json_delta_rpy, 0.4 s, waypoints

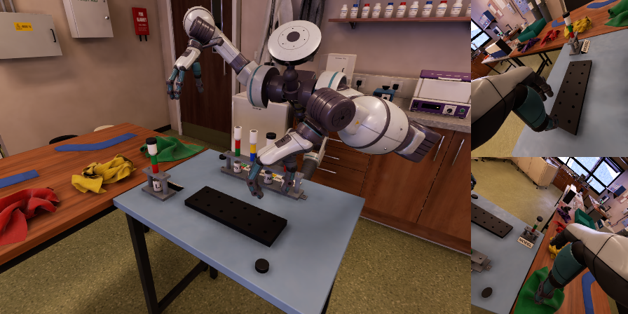R 658 -218 1152, 0 0 -100, 100 0 0, 119, tips 21 -14 152, 30 130 154, 6 130 155. L 858 287 993, -2 -1 -100, -71 71 1, 52, tips 21 -22 153, 34 -94 155, 9 -94 155. Camera 1387 544 1374, -73 -52 -45, -59 81 1

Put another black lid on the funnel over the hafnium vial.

{"right": {"position": {"x": 0.0, "y": 0.1, "z": -0.2}, "rotation": {"roll": 0.1, "pitch": 0.0, "yaw": 0.0}}, "left": {"position": {"x": 124.5, "y": 51.5, "z": -95.5}, "rotation": {"roll": 0.2, "pitch": -0.6, "yaw": 0.2}, "thumb": {"thumb_x": -0.1, "thumb_y": 0.1, "thumb_z": 0.0}, "index": {"index_x": 0.1, "index_y": -0.2, "index_z": 0.0}, "middle": {"middle_x": 0.4, "middle_y": -0.6, "middle_z": 0.2}}}
